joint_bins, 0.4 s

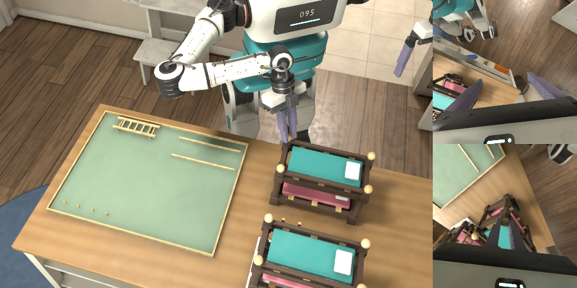R joints 86 48 -79 131 75 -90 66, 415 -145 206, 34 9 -94, -25 97 0, 22. L joints -22 131 38 111 129 -84 41, 380 280 334, 0 0 -100, 0 100 0, 128. Torso joints 371. Base. Camera 1118 -606 1235, -57 19 -80, 31 95 0

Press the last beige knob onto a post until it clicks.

130 128 130 130 129 126 130 20 129 127 128 129 128 128 128 255 128 128 128 128
